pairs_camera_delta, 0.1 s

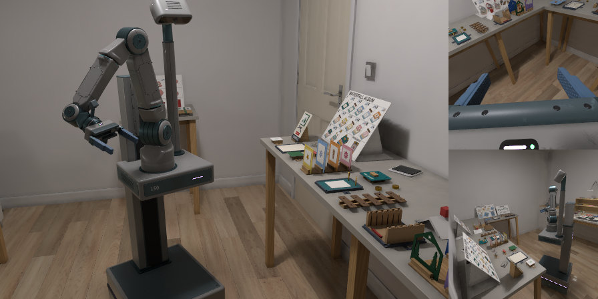R -342 -16 1260, 83 47 -30, -48 31 -82, 110. Base. Camera 564, -3 -96 -29

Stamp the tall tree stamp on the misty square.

position x=+0 y=+0 z=+0 | base forward=+29 left=+2 turn_left=+7.4
